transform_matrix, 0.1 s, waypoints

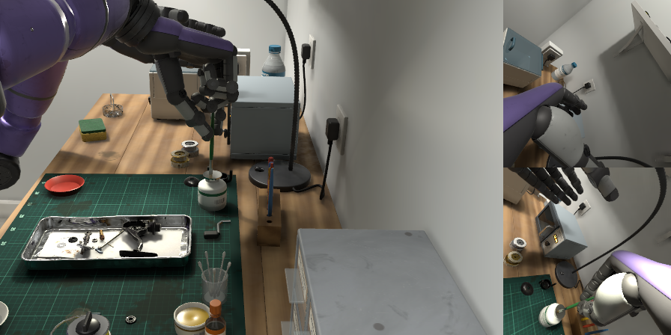R 777 269 182, 28 -12 -95, 76 63 15, 0, tips 26 68 216, 30 94 219, 11 59 142, -18 75 98, -39 74 89. L 738 524 332, 91 -41 -1, -37 -85 37, 168, tips 26 18 216, 37 -182 218, 7 -183 219, -22 -184 213, -49 -181 180. Camera 817 -739 563, 4 91 -42, 100 -3 3
right matrix: -0.584 0.760 0.284 0.777 0.765 0.633 -0.121 0.269 -0.272 0.147 -0.951 0.182; gripper: 0.000; thumb: 0.026 0.068 0.216; index: 0.030 0.094 0.219; middle: 0.011 0.059 0.142; ring: -0.018 0.075 0.098; little: -0.039 0.074 0.089
left matrix: 0.158 -0.373 0.914 0.738 0.335 -0.851 -0.405 0.524 0.929 0.370 -0.010 0.332; gripper: 0.168; thumb: 0.026 0.018 0.216; index: 0.037 -0.182 0.218; middle: 0.007 -0.183 0.219; ring: -0.022 -0.184 0.213; little: -0.049 -0.181 0.180

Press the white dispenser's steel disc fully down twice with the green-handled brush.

right matrix: -0.578 0.768 0.275 0.777 0.770 0.626 -0.128 0.267 -0.270 0.138 -0.953 0.196; thumb: 0.029 0.090 0.208; index: 0.033 0.073 0.210; middle: 0.010 0.059 0.146; ring: -0.017 0.075 0.098; little: -0.038 0.074 0.089
left matrix: 0.158 -0.373 0.914 0.739 0.334 -0.851 -0.405 0.524 0.929 0.369 -0.010 0.332
